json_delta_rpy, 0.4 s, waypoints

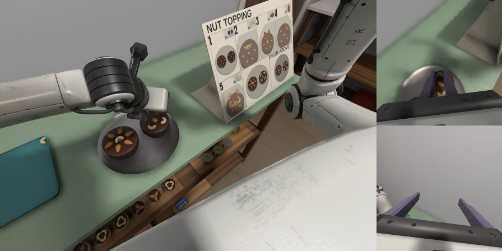R 447 -153 429, 79 61 -7, 61 -79 4, 128. L 494 -94 71, 49 -30 -82, -53 -85 0, 24. Camera 137 -33 443, 54 -26 -80, -44 -90 0

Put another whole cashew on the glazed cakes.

{"right": {"rotation": {"roll": 0.0, "pitch": 0.0, "yaw": -0.1}}, "left": {"position": {"x": 0.8, "y": 0.7, "z": -12.6}, "rotation": {"roll": -0.1, "pitch": -0.2, "yaw": 0.0}, "grip": 0.17}}
